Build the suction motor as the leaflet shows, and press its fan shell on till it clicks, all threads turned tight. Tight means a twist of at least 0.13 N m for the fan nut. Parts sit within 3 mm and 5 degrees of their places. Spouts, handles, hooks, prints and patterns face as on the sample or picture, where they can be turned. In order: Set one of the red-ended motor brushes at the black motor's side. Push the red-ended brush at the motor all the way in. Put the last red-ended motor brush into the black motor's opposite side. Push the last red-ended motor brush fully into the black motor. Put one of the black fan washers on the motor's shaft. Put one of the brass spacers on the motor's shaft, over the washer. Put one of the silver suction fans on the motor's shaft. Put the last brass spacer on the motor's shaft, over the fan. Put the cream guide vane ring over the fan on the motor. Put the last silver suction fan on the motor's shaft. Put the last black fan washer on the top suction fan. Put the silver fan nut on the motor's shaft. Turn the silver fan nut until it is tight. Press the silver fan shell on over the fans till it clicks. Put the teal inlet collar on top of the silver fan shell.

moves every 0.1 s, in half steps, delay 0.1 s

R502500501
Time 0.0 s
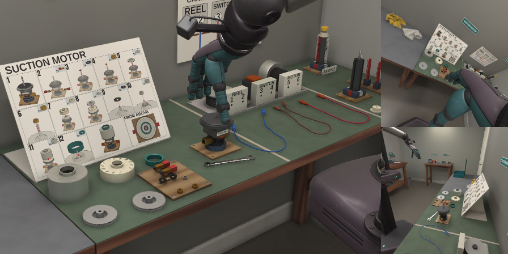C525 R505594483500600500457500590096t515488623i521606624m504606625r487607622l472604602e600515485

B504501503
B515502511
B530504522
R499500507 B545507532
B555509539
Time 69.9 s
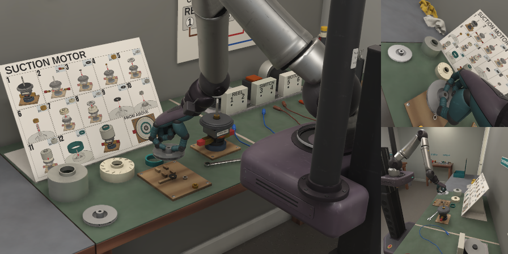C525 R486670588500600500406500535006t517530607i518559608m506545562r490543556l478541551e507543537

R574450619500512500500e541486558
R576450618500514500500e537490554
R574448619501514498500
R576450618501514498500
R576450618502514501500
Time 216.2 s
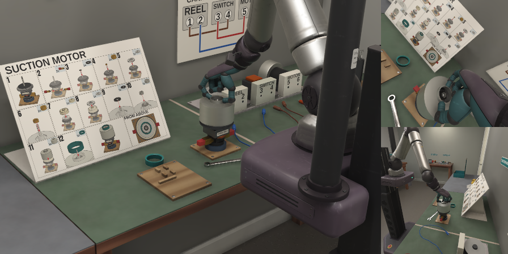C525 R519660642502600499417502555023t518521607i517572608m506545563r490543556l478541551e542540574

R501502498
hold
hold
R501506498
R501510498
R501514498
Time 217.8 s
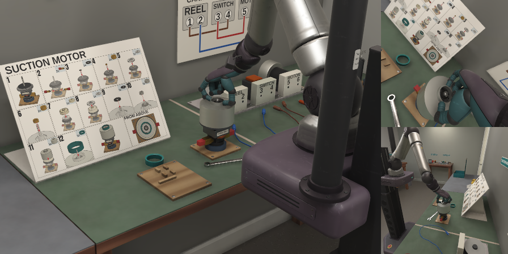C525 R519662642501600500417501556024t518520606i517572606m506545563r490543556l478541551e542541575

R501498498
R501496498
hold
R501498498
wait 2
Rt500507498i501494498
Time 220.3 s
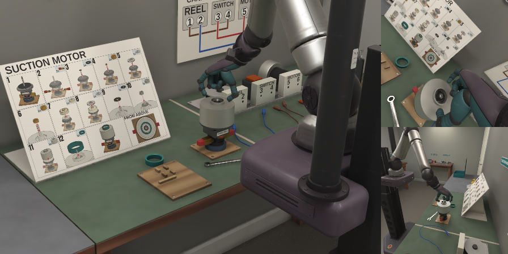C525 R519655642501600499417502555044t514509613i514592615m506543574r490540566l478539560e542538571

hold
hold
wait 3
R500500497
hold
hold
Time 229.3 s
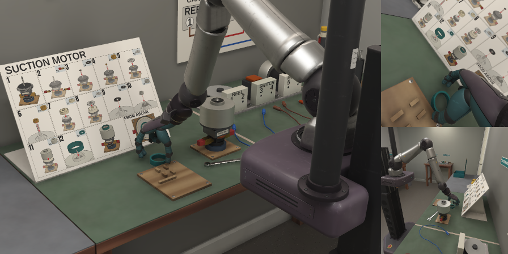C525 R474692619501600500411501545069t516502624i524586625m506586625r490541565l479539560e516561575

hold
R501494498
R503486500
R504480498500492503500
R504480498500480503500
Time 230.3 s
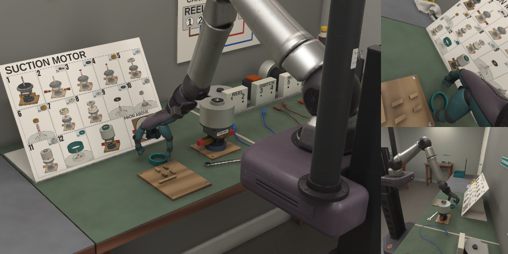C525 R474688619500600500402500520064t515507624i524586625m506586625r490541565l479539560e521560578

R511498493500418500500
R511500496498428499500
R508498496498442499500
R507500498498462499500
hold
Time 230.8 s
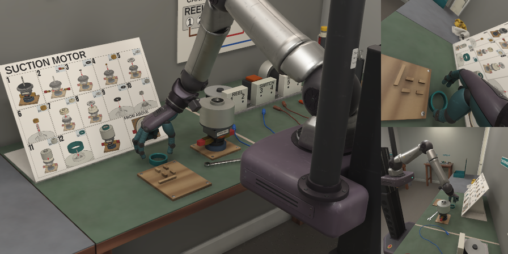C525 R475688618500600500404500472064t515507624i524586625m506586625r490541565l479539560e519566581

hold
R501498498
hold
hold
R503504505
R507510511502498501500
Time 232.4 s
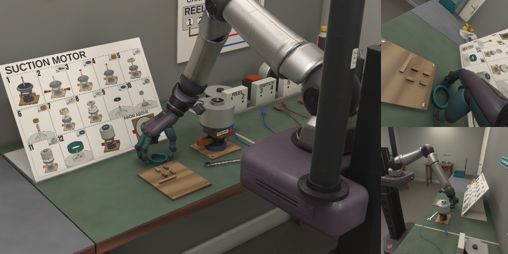C525 R476693620500600500409500460059t515510624i524583625m506584625r490541565l479539560e519572584

Rt500505500i500495500m500495500
Ri500495500m500495500
Rt500504500i500495500m500495500
Rt500507500i499497500m500498500
Rt502524496i499490499m500491498r500500498l500500498
Rt503539489i498483496m500484495r500500497
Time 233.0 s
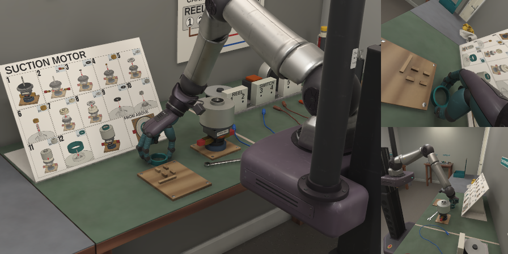C525 R476693620500600500409500460049t515514624i524577625m506578625r490541565l479539560e519572584

Rt504542486i498479495m499481493l501500497
Rt504542486i498477495m499478493r500500497
Rr500500497l501501497
Rt504542485i497477494
Rr500500497l500500498
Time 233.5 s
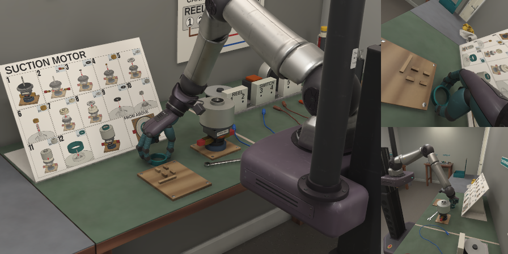C525 R476693620500600500409500460045t515517624i525577625m505577625r490541561l479539556e519572584

Rl500500498
hold
Rr500501498l500501498
R503496500
R503478500500504500500
R503456500500508500500r499501499l500501499
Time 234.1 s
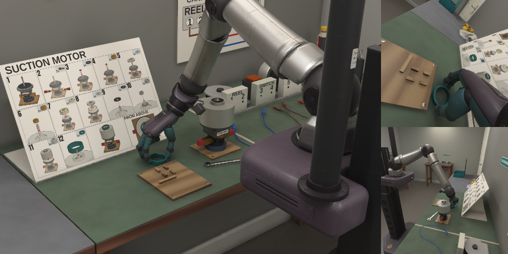C525 R476693620500600500409500460045t515517624i523577625m505577625r490541558l479540553e519572584

R503422500500514500500
R504396501500518500500
R513378505500524500500r500501499
R524372508500528500500
R540372516500534500500
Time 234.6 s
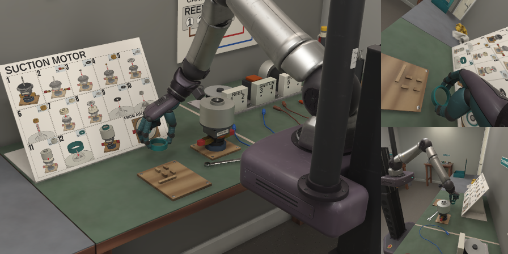C525 R477679620500600500405500468045t515517624i523577625m505577625r490542556l478542551e520560578

R554378525500538500500
R574392535500542500500e551422461
R588408543498546499500
R601426549498548499500
R611442553500548500500
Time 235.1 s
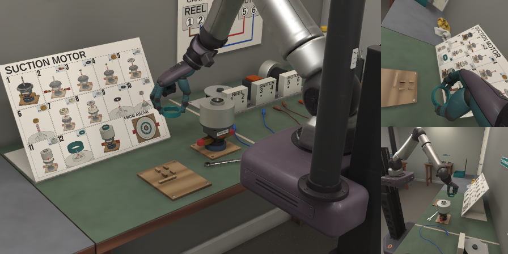C525 R488656626500600501400500494045t515517624i523577625m505577625r490543556l478542551e529543569

R618454557500548500500
R620464558500548500500
R615474557500546500500
R603486550500544500500
R574506535500536500500
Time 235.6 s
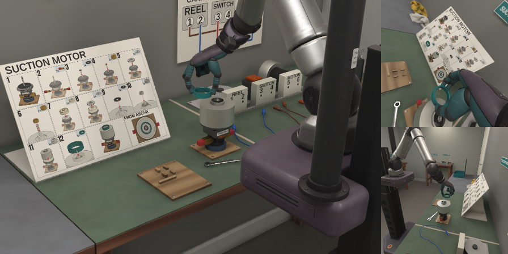C525 R507647636500600500403500523045t515517624i523577625m505577625r490543556l478542551e537537567

R544524519500526500500
R521526506500516500500
hold
hold
hold
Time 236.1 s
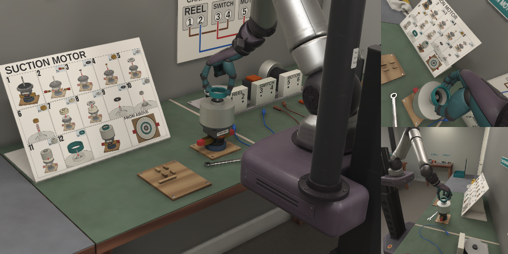C525 R519650642500600500410500543045t515517624i523577625m505577625r490543556l478542551e539537569

Rt503542485
hold
R500500497
R500506497
R497514498498500499500
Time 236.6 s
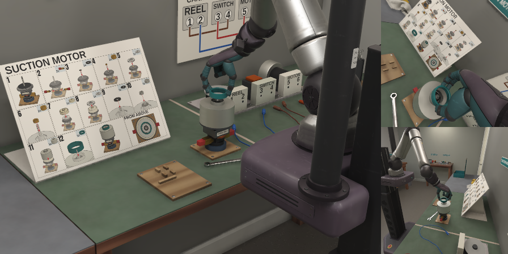C525 R519650641500600500410500543045t514517624i523577625m505577625r490543556l478542551e539537570

R497518498
R498518499
R500514497
R501512498
hold
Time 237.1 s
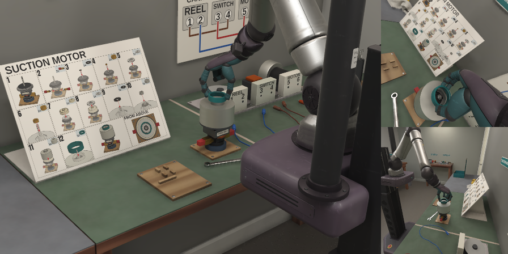C525 R519653641501600499410501543045t514517624i523577625m505577625r490543556l478542551e538539571

hold
hold
R501508498
R501512498
R501516498
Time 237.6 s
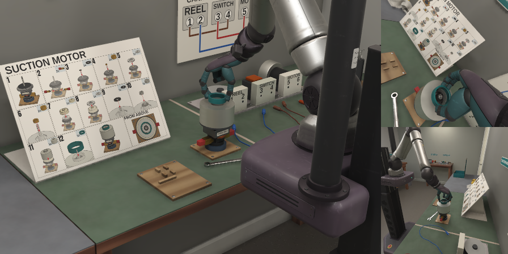C525 R519654641500600499410501543045t514517624i523576625m505577625r490543556l478542551e538539571

R501518498
R502522497
R504524498
R504528498
R504528498
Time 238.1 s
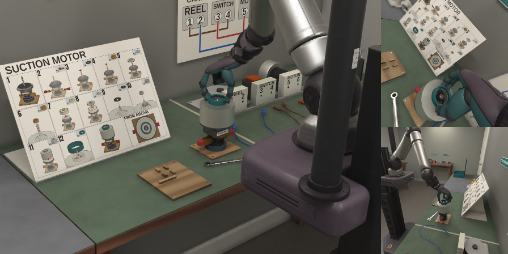C525 R518656641500600500410500543045t514516624i523576625m505576625r490543556l478542551e538540572

R504532498
R504530498
R504530498
hold
R505518497
R505508497
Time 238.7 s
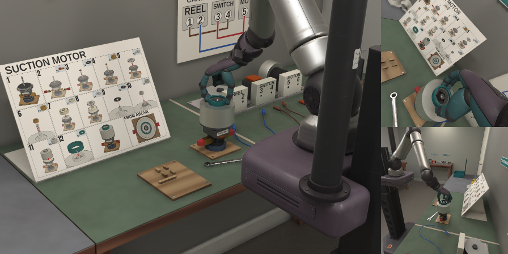C525 R518657641500600500410500543045t514515624i523575624m505576624r490543556l478542551e538541573

R505506497
hold
hold
hold
R501498498500500500500
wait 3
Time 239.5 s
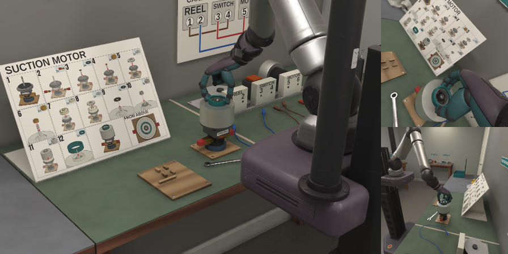C525 R518656641500600500410500543045t514515624i523575625m505576624r490543556l478542551e538541573

R501498498500500500500
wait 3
Rt505542487i498481496m501481495
Rt502521496i499491499m500491498
Rt500499500i500501500m499500500
Rt500498500i500502500m499502500
Rt500496500i500504500m500504500
Rt501489499i500512500m501512500r500499502l500499501
Rt501485499i500516500m501516500r500499504l501497503
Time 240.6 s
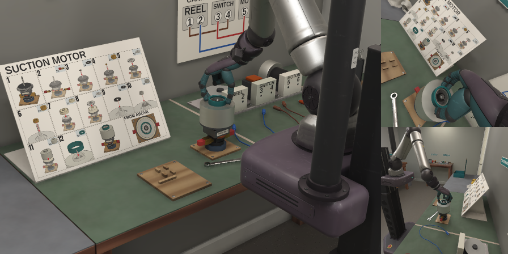C525 R518656641500600500410500543051t513512624i524578625m505578625r490543556l478542551e538540573

Rt501490500i500511500m501510500r500497505l501498505
Rt501497500i500504500r500499506l500499503
Rt501502500l500500502
Rt500502500r500501503l500500502
Rr500500502
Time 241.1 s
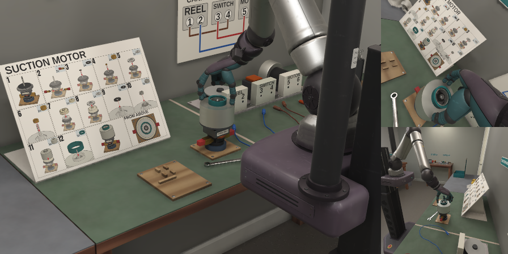C525 R518656641500600500410500543076t515500624i524592625m506592625r490540563l478539556e538540573

Rr500500502l501500502
hold
Rr500500501l501500502
R504496498
R504490498498500499500l500500501
R504468498
R504438498
R501412498
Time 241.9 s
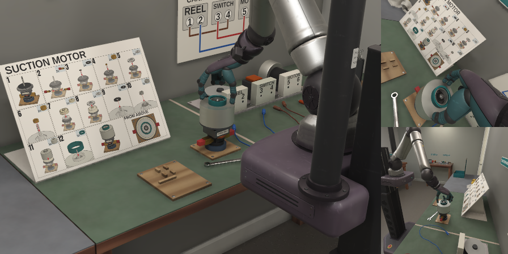C525 R519655641500600499410500543076t515501624i524592625m506592625r490540566l479539559e538540572

R502396497
R501400498
R501412498
R501438498
R503464500
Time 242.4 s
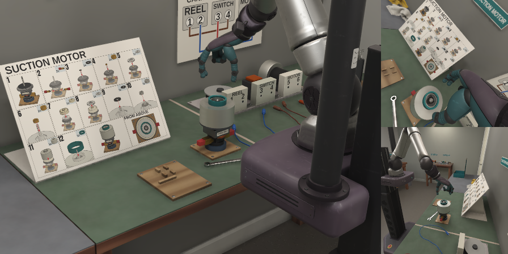C525 R519637641500600499410501543076t515501624i524592625m506592625r490540566l479539559e539532563

hold
R503494500
hold
hold
hold
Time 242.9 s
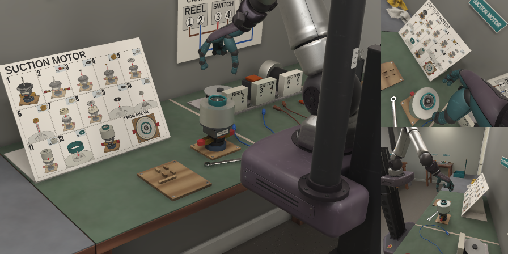C525 R519633641500600499410501543076t515501624i524592625m506592625r490540566l479539559e540531561

hold
hold
hold
hold
hold
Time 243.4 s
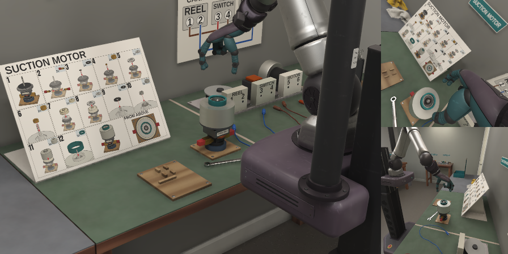C525 R519632641500600499410501543076t515501624i524592625m506592625r490540566l479539559e540531561

done
